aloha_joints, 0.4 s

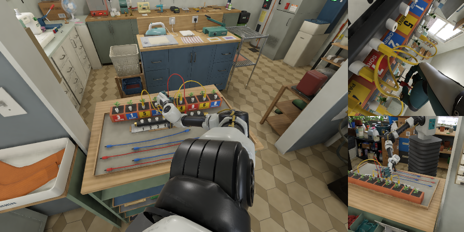R joints -24 59 75 -45 -40 39, 345 -733 143, 0 -98 -20, 100 1 -6, 2, tips 18 34 106, 21 57 108, 7 45 62, -10 44 56, -22 42 50. Torso joints 438. Base. Head -66 45. Camera 23 -81 703, 28 -64 -71, -92 -40 0
[-0.412, 1.028, 1.313, -0.790, -0.696, 0.686, 0.02, 0.018, 0.034, 0.106, 0.021, 0.057, 0.108, 0.007, 0.045, 0.062, -0.010, 0.044, 0.056, -0.022, 0.042, 0.050, 0.438, 0.000, 0.000, 0.000, -1.157, 0.785]

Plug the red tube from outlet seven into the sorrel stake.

[-0.382, 1.000, 1.262, -0.889, -0.682, 0.792, 0.00, 0.018, 0.043, 0.101, 0.021, 0.047, 0.101, 0.007, 0.045, 0.063, -0.011, 0.044, 0.055, -0.022, 0.043, 0.050, 0.438, 0.000, 0.000, 0.000, -1.156, 0.785]
